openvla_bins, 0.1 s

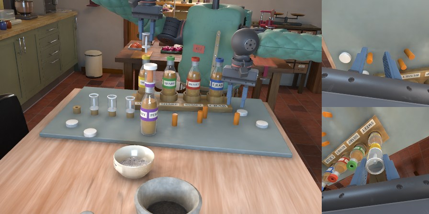R -56 -276 1204, -5 92 40, -92 -19 33, 34. L 260 -18 1060, -4 92 40, -92 -19 33, 36. Base. Camera 1449, 4 -92 -40

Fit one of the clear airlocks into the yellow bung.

128 129 129 128 128 128 60 128 128 128 128 128 128 83 128 128 128
